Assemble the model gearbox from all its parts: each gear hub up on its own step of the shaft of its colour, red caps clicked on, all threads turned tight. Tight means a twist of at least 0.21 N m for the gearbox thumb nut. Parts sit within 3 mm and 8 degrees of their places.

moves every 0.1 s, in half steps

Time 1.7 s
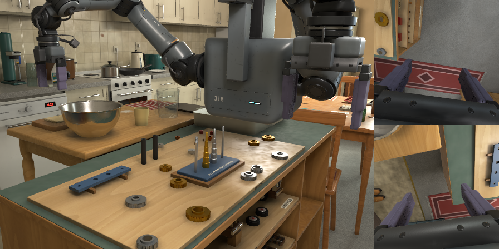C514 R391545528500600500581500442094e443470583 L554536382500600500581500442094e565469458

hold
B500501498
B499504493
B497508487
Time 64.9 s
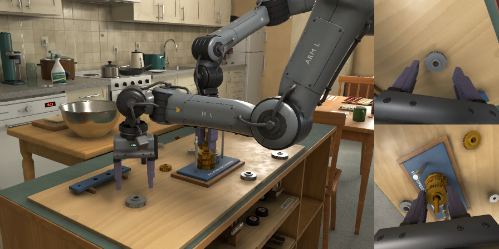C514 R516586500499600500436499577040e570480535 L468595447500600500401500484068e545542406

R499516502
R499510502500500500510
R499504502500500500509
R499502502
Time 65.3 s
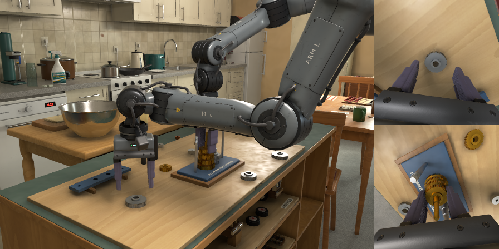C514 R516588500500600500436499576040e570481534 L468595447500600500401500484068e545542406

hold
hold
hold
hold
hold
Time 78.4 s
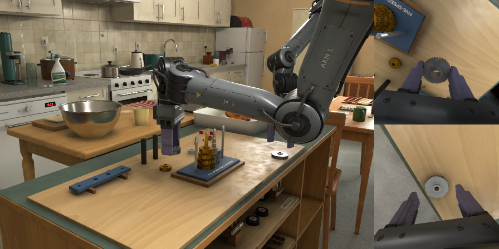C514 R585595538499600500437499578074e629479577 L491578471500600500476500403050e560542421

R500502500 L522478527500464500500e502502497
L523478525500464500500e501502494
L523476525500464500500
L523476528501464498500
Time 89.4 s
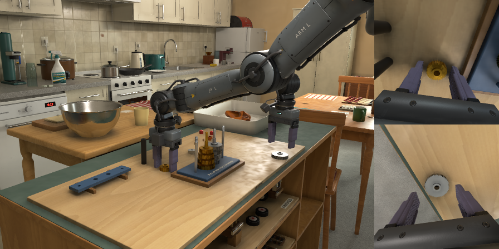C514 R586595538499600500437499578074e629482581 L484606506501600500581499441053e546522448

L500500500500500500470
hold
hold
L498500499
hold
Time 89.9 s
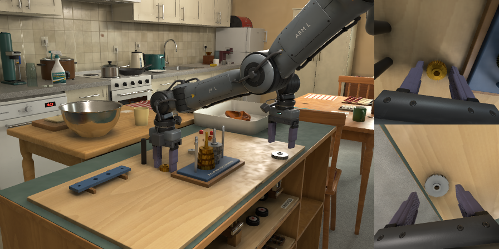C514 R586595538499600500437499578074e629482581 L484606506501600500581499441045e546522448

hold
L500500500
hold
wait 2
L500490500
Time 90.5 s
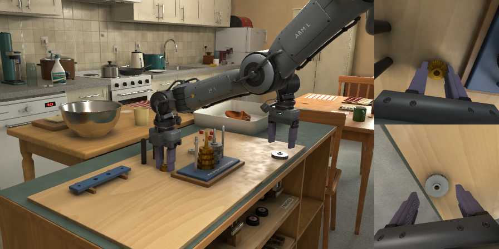C514 R586595538499600500437499578074e629482581 L484606506501600500581499441035e546522448

L503476499
L509454496499502502500
L521432492500506500500
L539420488500512500500
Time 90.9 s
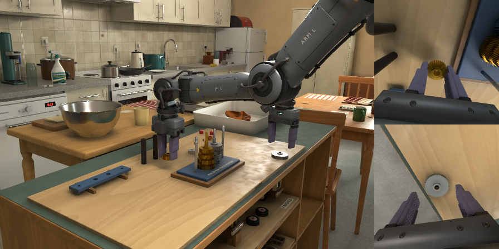C514 R586595538499600500437499578074e629482581 L488594505500600500579500439035e550528443

L553416485500516500500
L563416483498516499500
L567420481498518499500
L569432480499518497500
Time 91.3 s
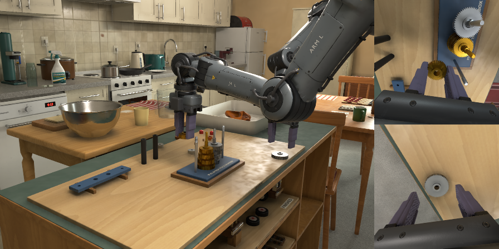C514 R586595538499600500437499578074e629482581 L502576501499600500570501429035e555536432

L569446478499516497500e524522463
L554464483498512499500
L539482488498506499500
L519492495
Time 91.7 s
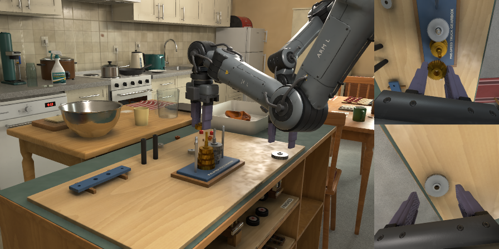C514 R586595538499600500437499578074e629482581 L512569497500600500565500424035e559539425

hold
hold
hold
hold
L504500505
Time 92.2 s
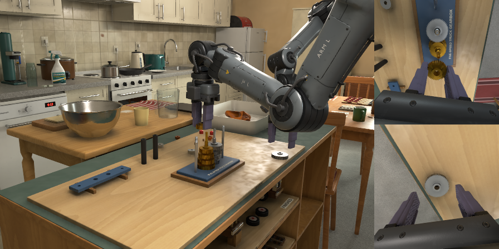C514 R586595538499600500437499578074e629482581 L513569497500600500565500424035e559539425

L511502509
L515508514
L515516514
R500508500 L511528509
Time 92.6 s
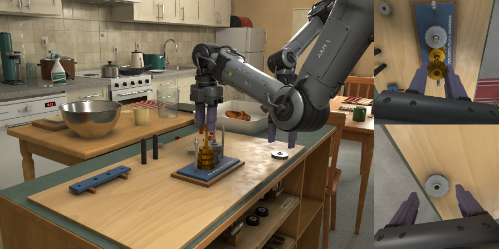C514 R586595538499600500437499578074e629482581 L515571500500600499565499424035e560540426

R500516500 L507538504
R501528498 L503542502
R500534500 L500540500
R497534501 L498532499502502501500
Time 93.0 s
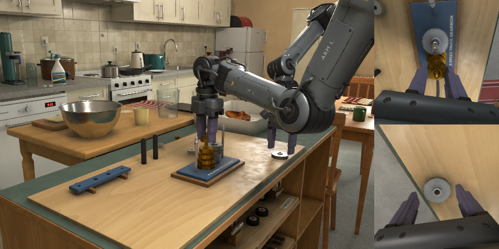C514 R586602538500600500437499578074e628486579 L516581500500600500565500424035e563540426

R500530500 L500524500
R500522500498500499500 L500516500500500500500
R500512500 L500510500
L500504500
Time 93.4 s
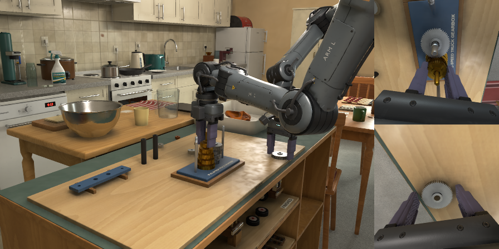C514 R585606538500600500437500578074e627489578 L516584500500600500564500424035e564541426

L500502500
R500500500500500500470 L500500500500500500510
R499502502 L500500500500500500509
L500502500
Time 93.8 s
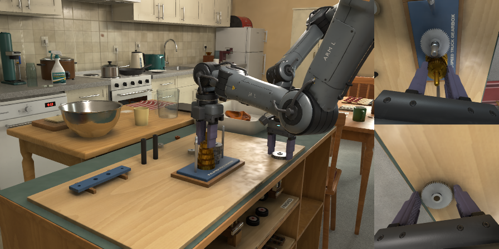C514 R585606538500600500437500578060e627489578 L516584500500600500564500424035e565541426

hold
hold
hold
hold
hold
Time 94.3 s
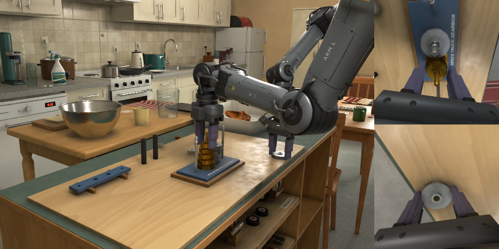C514 R585606538500600500437500578055e627489578 L516584500500600500564500424044e565541426

R500492500 L500484500
R498480499 L498466499
R488462497 L491450492
R476448490 L481444482
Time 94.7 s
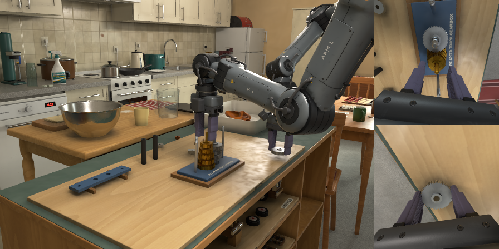C514 R584600538500600500437500578055e627486579 L515576499500600500564500424044e563541425

R456442481 L459456462
R439444474 L442476445
R426446468500498500500 L428492433
R423448469 L424500428
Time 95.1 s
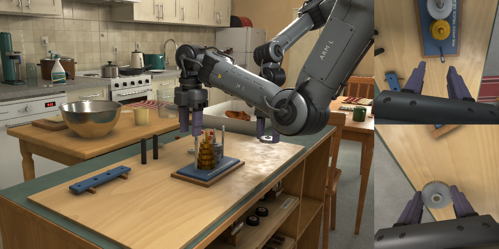C514 R570588532500600500436500577055e618481576 L501571487500600500564500424044e558540422

R421450468 L422502424
R422450466 L422502424
R422450466 L423502430
R421450468 L431502436
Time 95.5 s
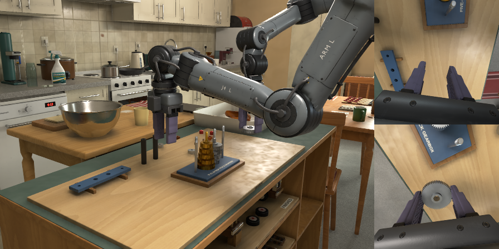C514 R553577525500600500436500577055e604477569 L484572470500600500564500424044e554539418

R422452466502498501500 L449502452
R421456465e441472450 L467500469
R424468467e443480443 L483500485
R431480471e454490448
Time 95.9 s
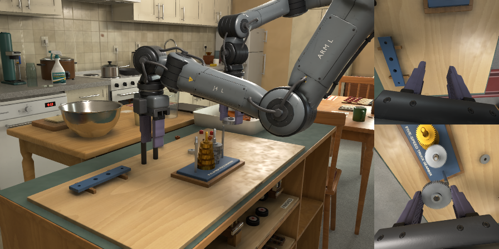C514 R537570518500600500436500577055e592472557 L478572465500600500564500424044e551539417

R449492477e465496457
R467500485
R482500494
hold
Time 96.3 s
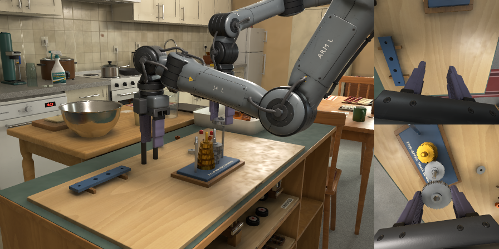C514 R529569515500600500436500577055e586472550 L478572465500600500564500424044e551539417

hold
hold
R495498497
R489500491
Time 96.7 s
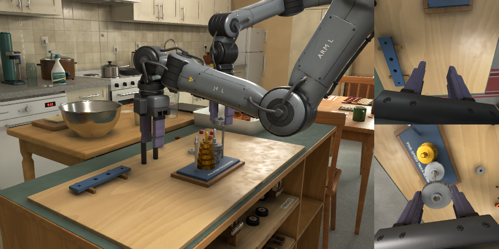C514 R528569514500600500436500577055e586472550 L478572465500600500564500424044e551539417

R481502484
R477504480
R480512483
R485522489
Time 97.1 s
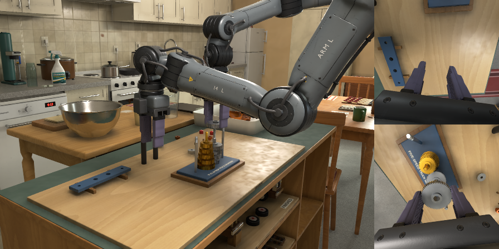C514 R524571511500600500436500577055e583473544 L478572465500600500564500424044e551539417

R491532495
R497538498
R501536498
R500530500
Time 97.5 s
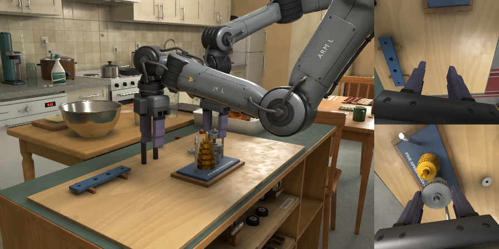C514 R523579510500600500436500577055e582478541 L478572465500600500564500424044e551539417

R499526502
R500520500
R500514500
R500510500500500500510
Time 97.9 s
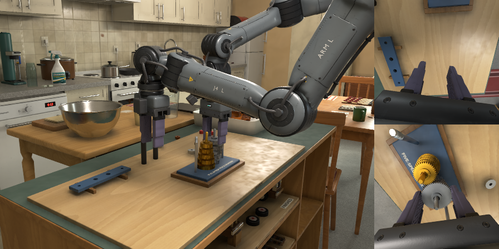C514 R523584510500600500436500577055e582481540 L478572465500600500564500424044e551539417

R500504500500500500509
R500500500
hold
R500502500
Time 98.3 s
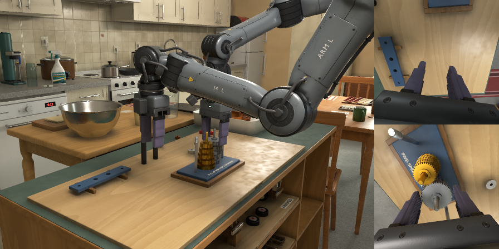C514 R523584510500600500436500577064e582481539 L478572465500600500564500424044e551539417

hold
R500500500
hold
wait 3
R500488500
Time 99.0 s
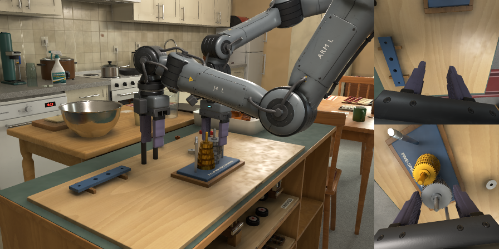C514 R523584510500600500436500577064e582481539 L478572465500600500564500424044e551539417

R502472501
R503454506
R511444513498500499476
R526450531
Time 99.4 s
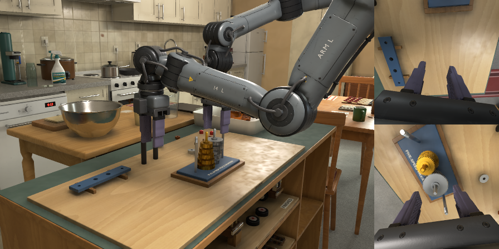C514 R524575511500600500436500577064e583476544 L478572465500600500564500424044e551539417

R542466548
R556482563
R561492570
R565496575
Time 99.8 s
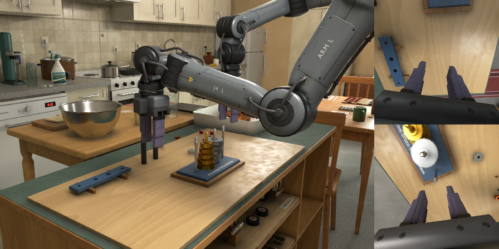C514 R538570526500600500436500577040e593472559 L478572465500600500564500424044e551539417

R565496575501502498500
R565496575
R563496574
R561496570
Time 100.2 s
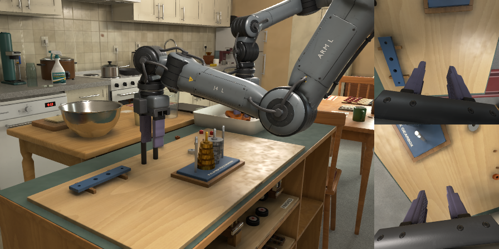C514 R552569543500600500437500577040e609469573 L478572465500600500564500424044e551539417

R554496562
R540496547500502500500
R524498530
R511500513
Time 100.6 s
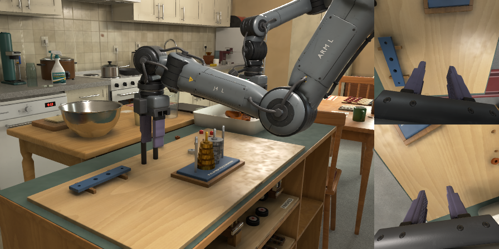C514 R560568552500600500437500578040e620468579 L478572465500600500564500424044e551539417

hold
R500500500
hold
B501500500
B507502500
B519506500
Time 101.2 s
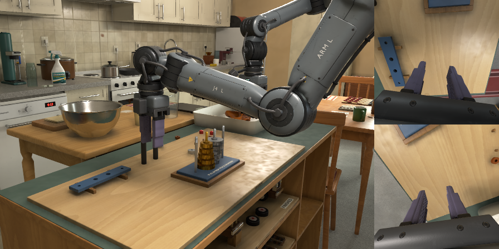C514 R559568552500600500437500578040e619468580 L477572465500600500564500424044e550539417

B532510500
B543513500
B551516500
B556517501
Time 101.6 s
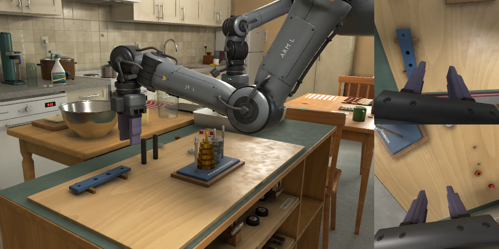C514 R541568558500600500437500578040e601468586 L459572471500600500564500424044e532539423

B557518501
B554517500
B549515500
L503500499 B541512500
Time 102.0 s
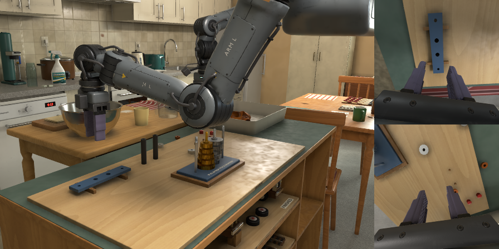C514 R517568566500600500437500578040e577468593 L435572478500600500565500424044e508539431

B530509500
B517505500
hold
hold
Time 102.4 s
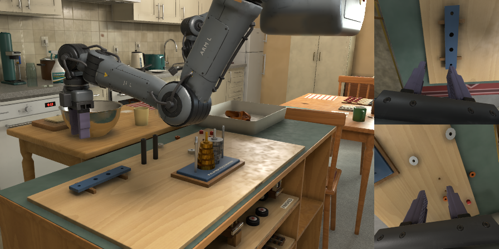C514 R508568569500600500437500578040e568468596 L426572481500600500565500424044e499539434

hold
hold
hold
hold
hold
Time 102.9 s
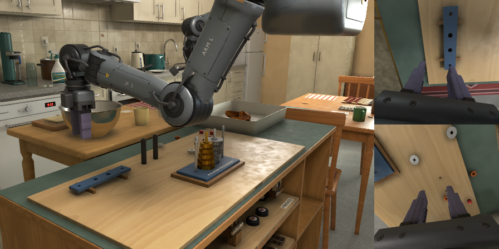C514 R509568568500600500437500578040e569468596 L427572481500600500565500424044e500539434

L495496504498508503500
L485492514494524510500
L473484526489542519500
L466478538485560526500
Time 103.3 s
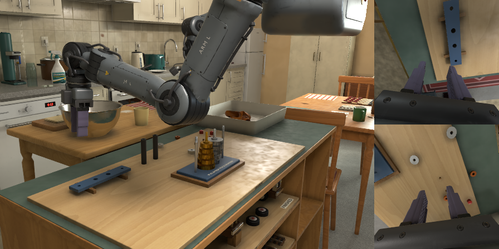C514 R508568569500600500437500578040e568468596 L424570484492600496550501413044e497538433

L463474548477578531500
L464476558471592534500
L468478567465602533500
L477488570459610531500
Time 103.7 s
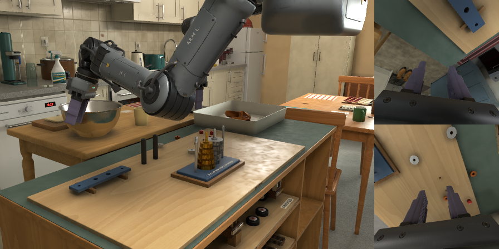C514 R508568569500600500437500578040e568468596 L416565497462592491485484402044e489533430

L491500567452614527500
L504520556445616523500
L515536541441612519500
L523550520440604511500
